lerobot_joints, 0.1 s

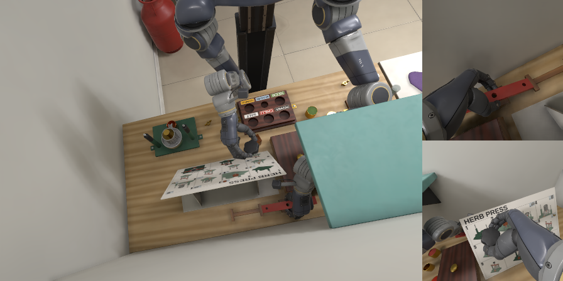R joints -60 26 52 133 -9 -93 40, 453 -80 270, 34 62 -71, 88 -48 0, 42, tips 15 17 124, 23 74 125, 6 75 125, -10 43 56, -22 42 51. L joints 17 63 -83 60 41 -56 64, 639 50 48, -6 -21 -98, -99 -14 9, 24, tips 15 -27 124, 24 -66 125, 7 -67 125, -10 -43 56, -22 -42 51. Torso joints 610. Base. Camera 664 -110 999, -32 -13 -94, 5 99 -16
{"right_j1.pos": -60.4, "right_j2.pos": 25.9, "right_j3.pos": 52.0, "right_j4.pos": 133.3, "right_j5.pos": -8.8, "right_j6.pos": -93.4, "right_j7.pos": 40.1, "right_grip.pos": 44, "right_thumb_x.pos": 14.9, "right_thumb_y.pos": 17.3, "right_thumb_z.pos": 124.2, "right_index_x.pos": 23.5, "right_index_y.pos": 73.6, "right_index_z.pos": 125.1, "right_middle_x.pos": 6.4, "right_middle_y.pos": 75.1, "right_middle_z.pos": 125.1, "right_ring_x.pos": -9.8, "right_ring_y.pos": 42.9, "right_ring_z.pos": 56.1, "right_little_x.pos": -21.9, "right_little_y.pos": 41.6, "right_little_z.pos": 50.7, "left_j1.pos": 17.3, "left_j2.pos": 63.0, "left_j3.pos": -83.3, "left_j4.pos": 60.0, "left_j5.pos": 41.2, "left_j6.pos": -55.5, "left_j7.pos": 63.7, "left_grip.pos": 25, "left_thumb_x.pos": 15.1, "left_thumb_y.pos": -27.1, "left_thumb_z.pos": 124.1, "left_index_x.pos": 24.3, "left_index_y.pos": -66.1, "left_index_z.pos": 125.3, "left_middle_x.pos": 6.8, "left_middle_y.pos": -66.7, "left_middle_z.pos": 125.3, "left_ring_x.pos": -9.9, "left_ring_y.pos": -43.1, "left_ring_z.pos": 55.7, "left_little_x.pos": -22.2, "left_little_y.pos": -42.1, "left_little_z.pos": 51.0, "t1.pos": 609.6, "forward.pos": 0.0, "left.pos": 0.0, "turn_left.pos": 0.0}

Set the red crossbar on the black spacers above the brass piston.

{"right_j1.pos": -60.4, "right_j2.pos": 25.9, "right_j3.pos": 52.0, "right_j4.pos": 133.4, "right_j5.pos": -8.8, "right_j6.pos": -93.5, "right_j7.pos": 40.2, "right_grip.pos": 29, "right_thumb_x.pos": 16.9, "right_thumb_y.pos": 38.8, "right_thumb_z.pos": 120.1, "right_index_x.pos": 22.7, "right_index_y.pos": 63.1, "right_index_z.pos": 123.1, "right_middle_x.pos": 6.7, "right_middle_y.pos": 64.4, "right_middle_z.pos": 121.5, "right_ring_x.pos": -9.9, "right_ring_y.pos": 43.1, "right_ring_z.pos": 56.1, "right_little_x.pos": -21.4, "right_little_y.pos": 41.6, "right_little_z.pos": 50.9, "left_j1.pos": 17.4, "left_j2.pos": 63.1, "left_j3.pos": -83.3, "left_j4.pos": 60.3, "left_j5.pos": 41.2, "left_j6.pos": -55.7, "left_j7.pos": 63.7, "left_grip.pos": 10, "left_thumb_x.pos": 18.2, "left_thumb_y.pos": -57.0, "left_thumb_z.pos": 113.2, "left_index_x.pos": 22.2, "left_index_y.pos": -52.0, "left_index_z.pos": 121.1, "left_middle_x.pos": 5.8, "left_middle_y.pos": -51.4, "left_middle_z.pos": 119.0, "left_ring_x.pos": -10.0, "left_ring_y.pos": -43.2, "left_ring_z.pos": 55.7, "left_little_x.pos": -21.8, "left_little_y.pos": -42.2, "left_little_z.pos": 51.0, "t1.pos": 609.9, "forward.pos": 0.0, "left.pos": 0.1, "turn_left.pos": 0.0}
